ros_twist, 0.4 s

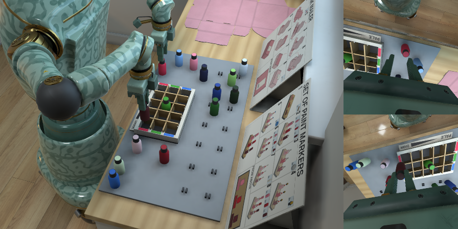R 407 -180 162, 1 -1 -100, 0 100 -1, 20. L 374 122 114, 1 -1 -100, 0 100 -1, 36. Base. Camera 718 -927 983, -19 65 -74, 96 28 -1

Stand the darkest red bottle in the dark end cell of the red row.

right_twist: {linear: {x: -0.018, y: 0.047, z: -0.069}, angular: {x: 0.00, y: 0.00, z: 0.00}}
right_gripper: {position: 0.016}
left_twist: {linear: {x: -0.011, y: 0.034, z: -0.011}, angular: {x: 0.00, y: 0.00, z: 0.00}}
left_gripper: {position: 0.036}
cmd_vel: {linear: {x: 0.000, y: 0.000}, angular: {z: 0.000}}
